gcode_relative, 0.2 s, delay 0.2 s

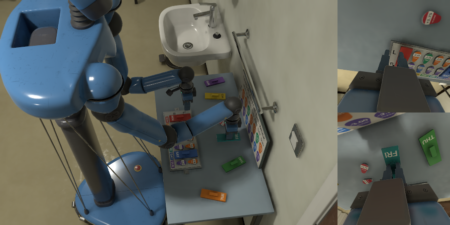R 567 -50 63, 1 0 -100, -6 -100 0, 13. L 393 163 56, 0 -1 -100, 3 -100 1, 26. Base. Camera 243 -975 1440, 3 62 -78, 99 -10 -4

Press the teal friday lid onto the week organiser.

T1 G91 G1 X-25.2 Y-0.7 Z1.1 A0.1 B-0.3 C22.2 S7.9
T2 G91 G1 X19.9 Y20.8 Z1.4 A-0.1 B-0.3 C0.8 S25.9
